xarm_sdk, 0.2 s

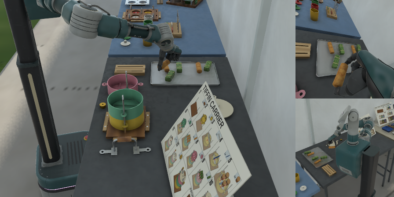R 514 -310 139, -13 14 -98, 75 66 -1, 47, tips 15 3 125, 15 85 126, 6 45 63, -10 42 56, -22 42 51. Base. Camera 132 -1556 867, 19 79 -58, 97 -24 -1
arm.set_servo_cartesian([513.5, -310.1, 138.9, -179.6, -10.9, 131.3])
arm.set_gripper_position(413)
arm.move_thumb(14.7, 3.3, 125.2)
arm.move_index(15.3, 85.3, 125.5)
arm.move_middle(6.2, 44.6, 62.6)
arm.move_ring(-10.3, 42.3, 56.0)
arm.move_little(-22.1, 41.9, 51.1)
base.move(0.0, 0.0, 0.0)

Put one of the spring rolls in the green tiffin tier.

arm.set_servo_cartesian([510.5, -356.6, 165.6, -179.6, -10.6, 123.7])
arm.set_gripper_position(282)
arm.move_thumb(15.1, 10.6, 125.7)
arm.move_index(15.8, 77.7, 125.5)
arm.move_ring(-10.6, 42.6, 55.6)
arm.move_little(-21.5, 41.1, 50.8)
